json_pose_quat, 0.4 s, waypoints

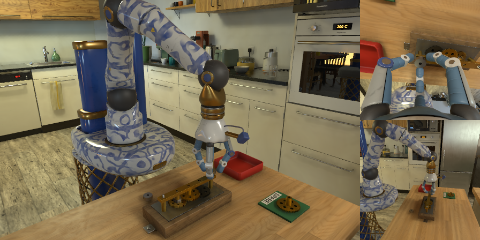R 503 11 938, 0 0 -100, -41 -91 0, 31, tips 0 -23 146, 21 12 147, -20 11 146. Base. Camera 932 -462 1288, -72 62 -31, 65 76 -2
{"arm": {"position": [0.503, 0.011, 0.938], "rotation": [0.001, 0.978, -0.211, -0.001], "gripper": 0.031, "thumb": [0.000, -0.023, 0.146], "index": [0.021, 0.012, 0.147], "middle": [-0.020, 0.011, 0.146]}, "base": [0.000, 0.000, 0.000]}

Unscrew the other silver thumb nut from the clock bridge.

{"arm": {"position": [0.502, 0.011, 0.939], "rotation": [0.002, 0.980, -0.201, -0.001], "gripper": 0.020, "thumb": [0.000, -0.019, 0.146], "index": [0.015, 0.008, 0.146], "middle": [-0.016, 0.009, 0.146]}}
